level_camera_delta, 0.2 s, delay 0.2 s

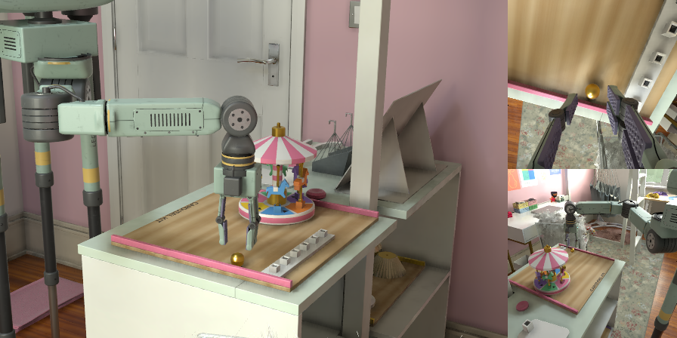R -25 532 1331, 0 100 0, 97 0 -24, 44. Base. Camera 1364, 0 28 96, 100 -1 0

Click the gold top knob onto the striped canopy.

R500524500 B500500500
